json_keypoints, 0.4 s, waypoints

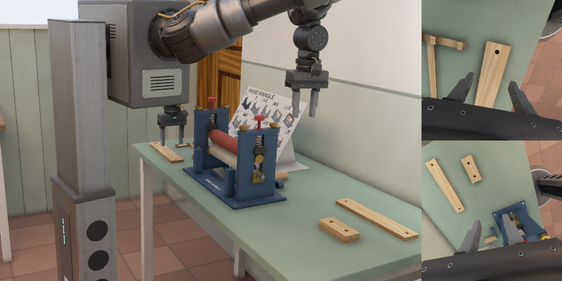R 417 -330 316, 0 1 -100, -95 33 0, 42. L 386 342 69, 0 0 -100, -98 17 0, 68. Base. Camera -540 -1205 582, 57 78 -27, 81 -58 3
{"right": {"points": [417.2, -330.2, 436.5, 446.4, -339.6, 316.5, 388.3, -319.5, 316.5]}, "left": {"points": [386.0, 342.2, 189.1, 342.7, 349.4, 69.1, 429.1, 334.3, 69.1]}, "base": [0.0, 0.0, 0.000]}

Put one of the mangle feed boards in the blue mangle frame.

{"right": {"points": [417.3, -330.2, 436.5, 446.5, -339.5, 316.4, 388.4, -319.5, 316.5]}, "left": {"points": [394.9, 398.7, 168.0, 351.6, 405.9, 48.1, 438.0, 390.8, 48.0]}}
